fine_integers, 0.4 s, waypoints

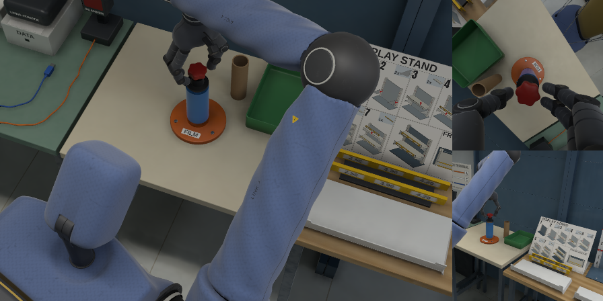R 610 203 217, 0 0 -100, -91 40 0, 53, tips 0 -38 176, 15 37 178, -15 37 178. Camera -167 -453 1445, 44 31 -84, 62 -79 2
61012,20308,21674,17142,-26316,-5,5295,0,-3839,17644,1517,3724,17782,-1517,3688,17802

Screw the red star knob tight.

61044,20590,21674,26278,-17267,69,5257,0,-3897,17638,1517,3770,17771,-1517,3696,17796
